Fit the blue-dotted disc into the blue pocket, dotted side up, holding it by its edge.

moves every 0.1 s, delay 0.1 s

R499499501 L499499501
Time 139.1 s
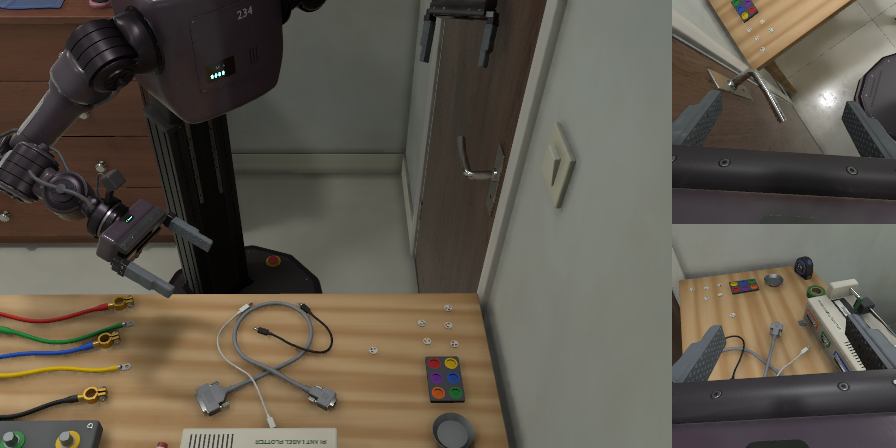C544 R446688419586536464469483407110e345699494 L554657517485581444422525558110e536618625

R499502501 L499502501
R499508501e500508499 L499508501e500508499
R499515501e500517498 L499515501e500516499
R499521500e500522499 L499521501e500521499
R500526500e501522502 L500526501e501523500
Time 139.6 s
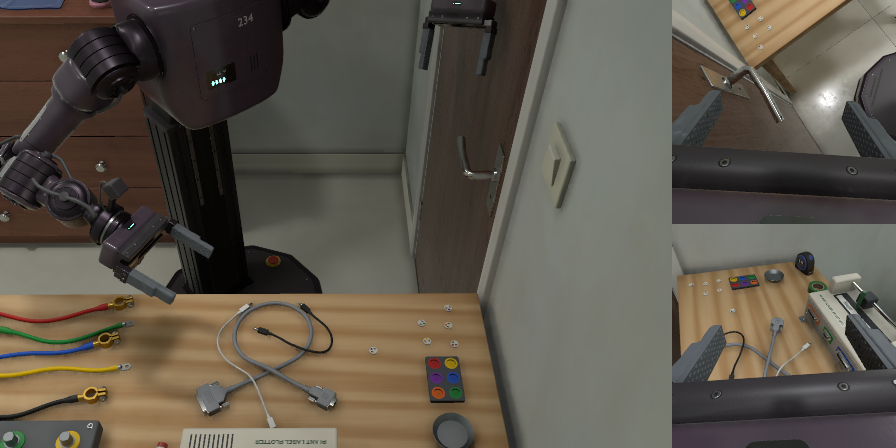C544 R446693419586536465469483407110e345702495 L553662517485581444422525558110e537622625

R500524501e501521502 L499523501e501521500
R499519501e500519500 L499519501e500519499
R499518501e500519499 L499518501e500518499
R499519501e500519499 L499519501e500519499
R499518500e500519499 L499518501e500518499
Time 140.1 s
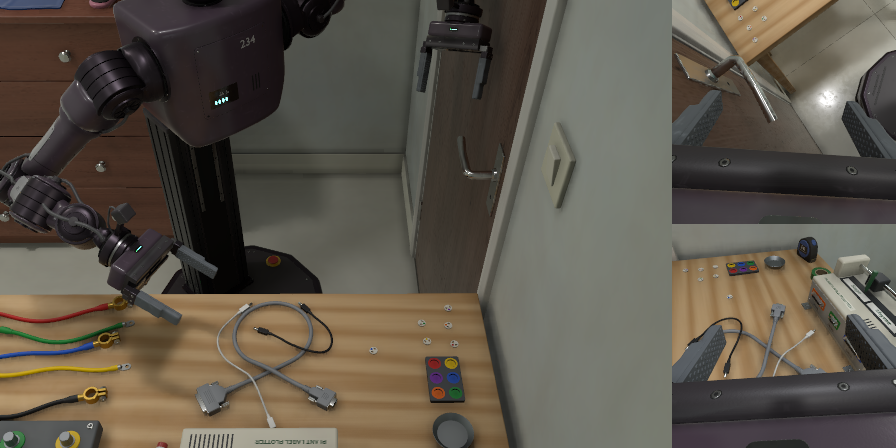C544 R446705419586536465469483407110e346714496 L553674517485581444422525558110e537634626

R499517501e500518498 L499517501e500517499
R499514501e499518496 L499514501e499515499
R499508501e499513495 L499508501e499510498
hold
hold
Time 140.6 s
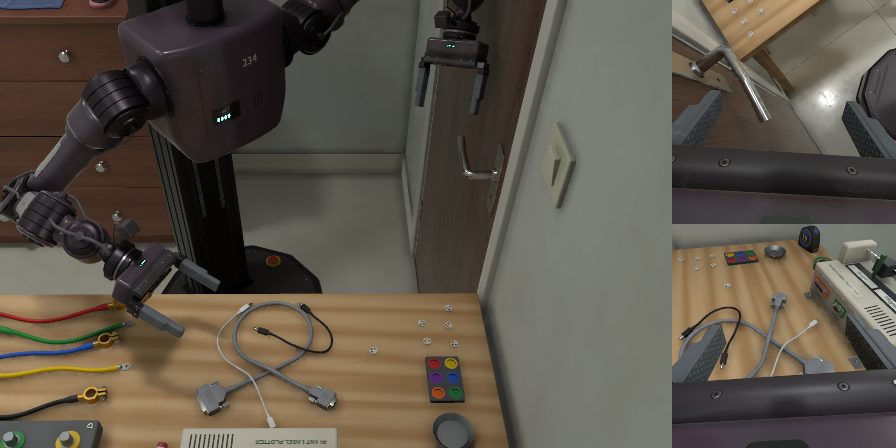C544 R446713419586536465469483407110e345724495 L553682517485581444422525558110e536643625

hold
hold
R501500501500500500460
R507501501501501501460
R516503502503503503460
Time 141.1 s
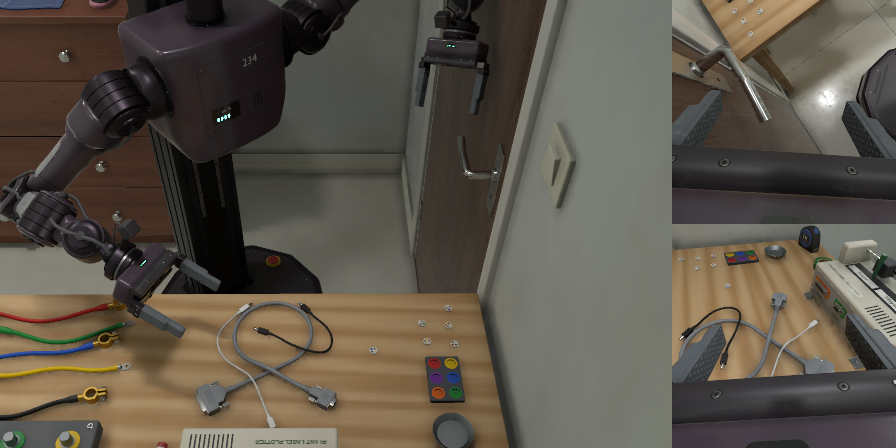C544 R446713419586536464468483407110e345724494 L553682517485581444422525558110e536644625

R530506504506506505500 L500499500
R540508506508508507460
R540508506507507507460
R535507506506507506460
R532506506506507506468
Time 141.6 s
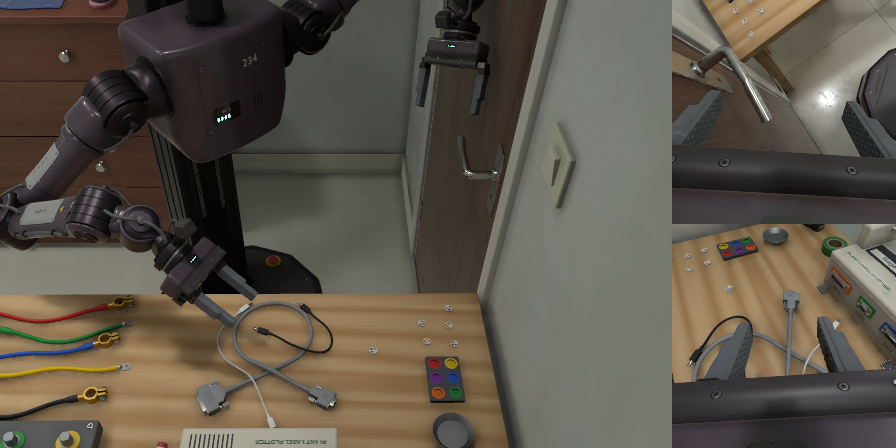C544 R465717422577549460459490409052e347717475 L554682517485582444422525558110e536643625

R528506505506506505500e527480453
R526506504506506505500e539499463
R526505504506505505500e549509470
R528505505505505505500
R531507506506506506500
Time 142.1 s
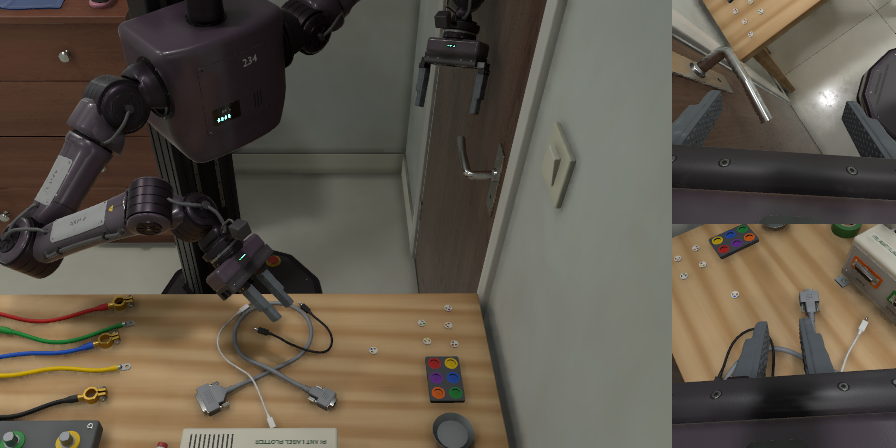C544 R481720424567561458450495414027e365711452 L554681517485582444422525558110e536643625

R534506507506506506500e563497477
R537509507507506506500e555477474
R540516507508507507500e552464474
R540523507507508507500e550466482 L498499501
R537528507506507506500e544474491
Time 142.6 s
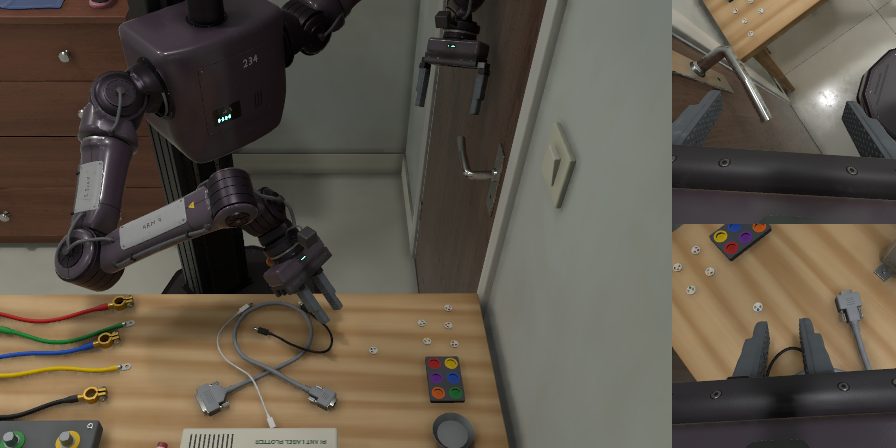C544 R502728427553574459439499420027e396704439 L554682517485582444422525558110e536644625

R530526506505505505500e535481496
R520519505504503503500e525487499
R510511503503502501500e514492500
hold
hold
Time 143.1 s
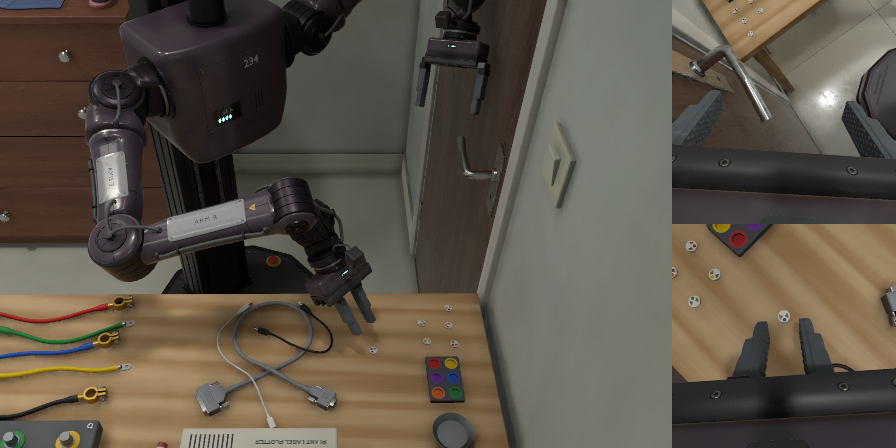C544 R514738429544581460433500426027e413694437 L554682517485581444422525558110e536644626

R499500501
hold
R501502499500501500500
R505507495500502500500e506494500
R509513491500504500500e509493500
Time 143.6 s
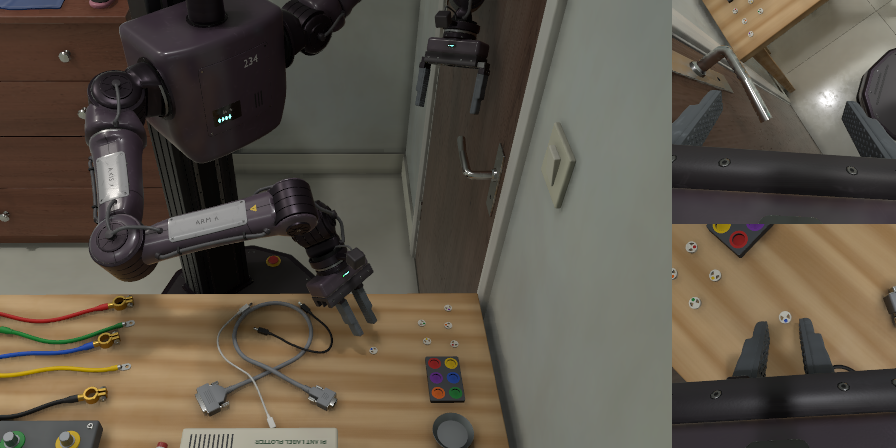C544 R515739429543581460433500426027e414694437 L554681517485581444422525558110e536644626

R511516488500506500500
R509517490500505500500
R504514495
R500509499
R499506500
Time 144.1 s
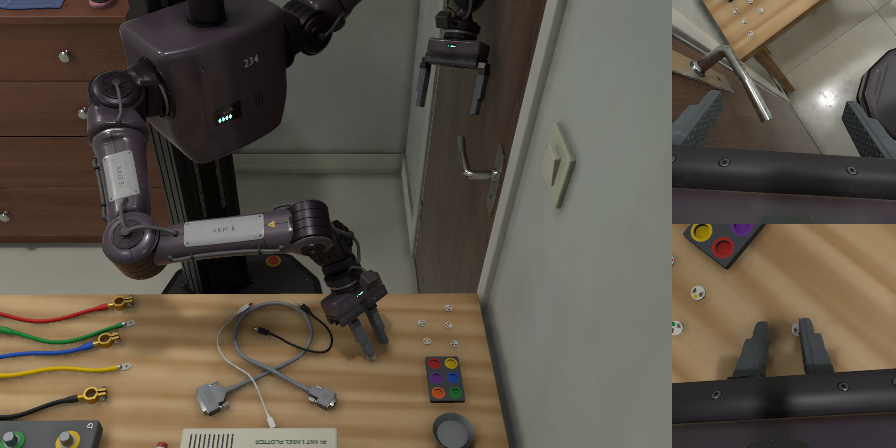C544 R520748425540581457428500431027e418694438 L554682517485581444422525558110e536644626

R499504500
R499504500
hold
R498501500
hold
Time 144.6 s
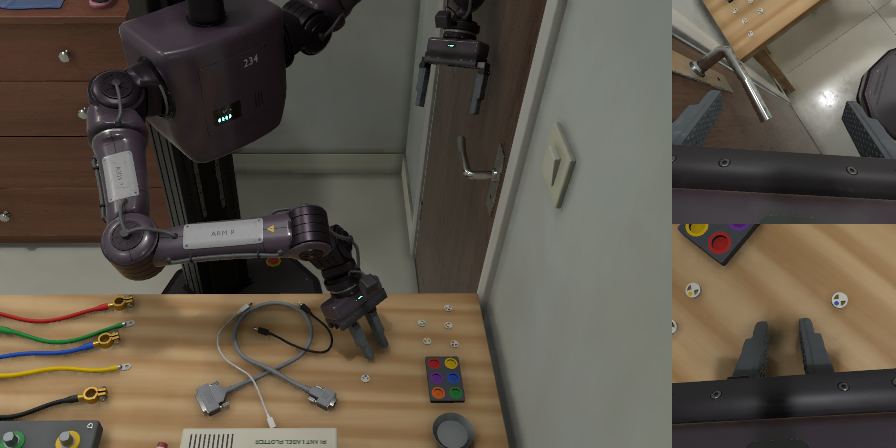C544 R520750424541581457428500431027e418695438 L554682517485581444422525558110e536644626

hold
R498495500
R498488499
R497485490500497500500
R494488480500494500500
R491494472500492499500
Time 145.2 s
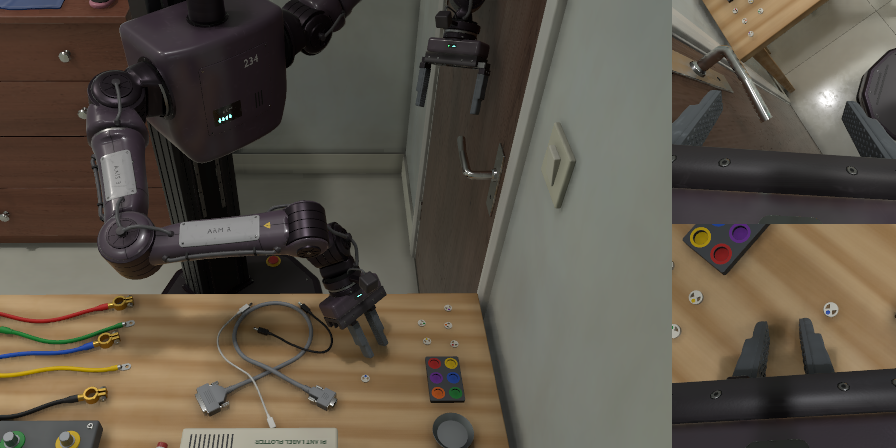C544 R519746421542581459430500429027e417693437 L554682517485581444422525558110e536644626

R490499471500492499500
R492503478500494500500
R496505488500496500500
R498507495
R499508499
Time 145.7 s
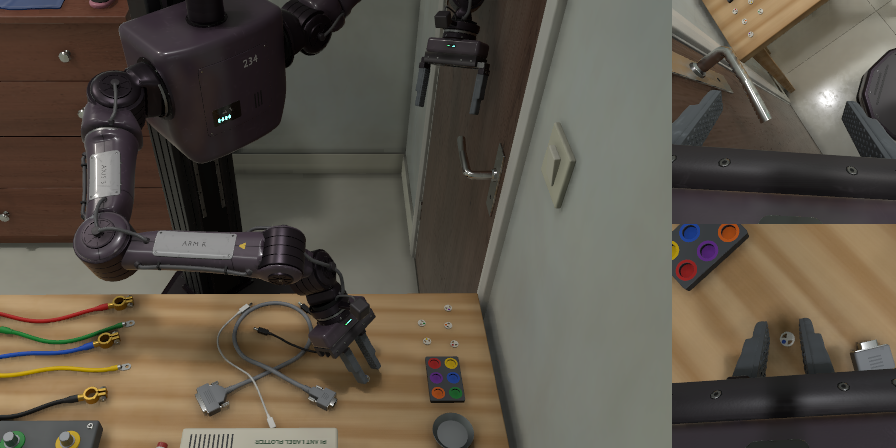C544 R516747410546581464438500421027e409691435 L554682517485581444422525558110e536644626

R499507501
R499504501
hold
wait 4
R498499500
hold
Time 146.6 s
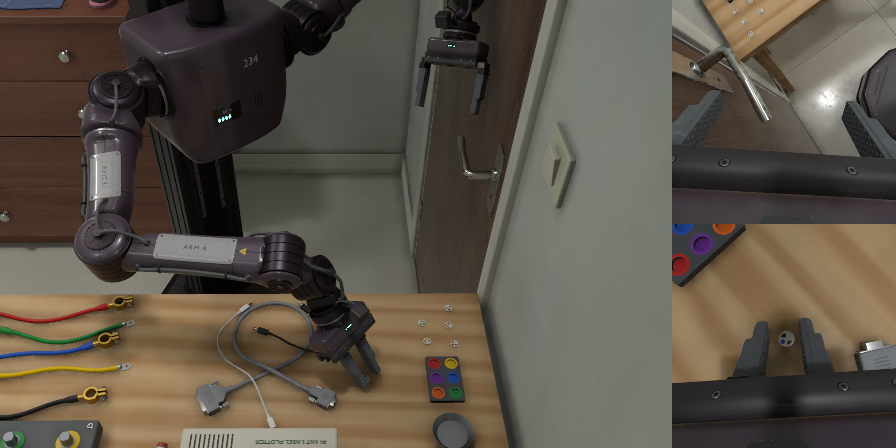C544 R516749410546581464438500421027e408693435 L554682517485581444422525558110e536644626

R498499501
hold
hold
R499499500500500500485
hold
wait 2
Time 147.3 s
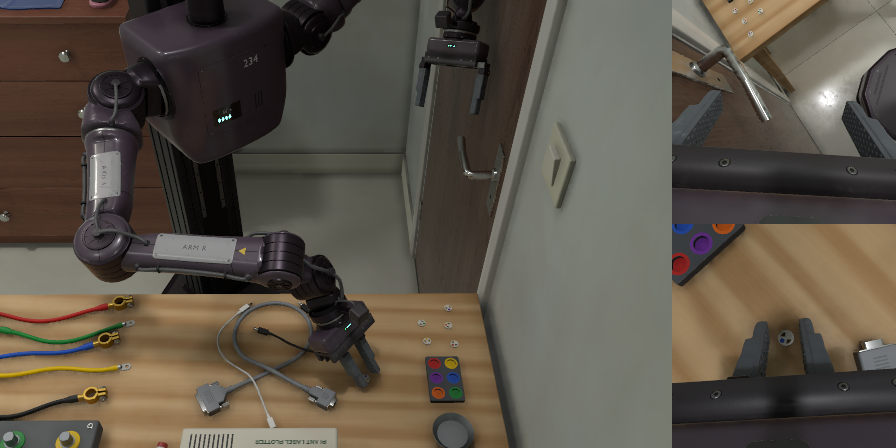C544 R516749410546581464438500421027e408692435 L554682517485581444422525558110e536644626

hold
hold
hold
hold
R500491500
R504483500500499500500
